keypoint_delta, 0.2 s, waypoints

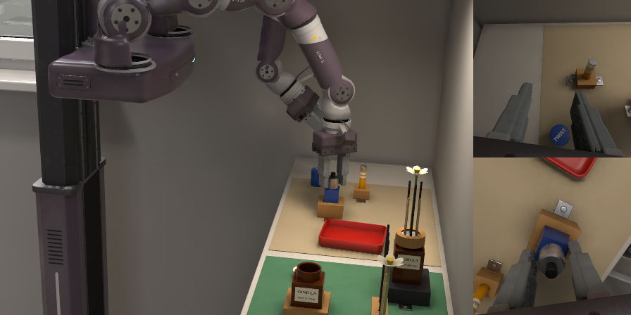R 242 657 1755, 1 100 0, -92 1 -40, 38. L 254 592 1957, 73 67 -11, -29 16 -94, 45. Base. Camera 1596, 1 33 95, 100 -2 0

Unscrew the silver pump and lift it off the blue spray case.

R500499500498501450502501551 L500500500 B499501500
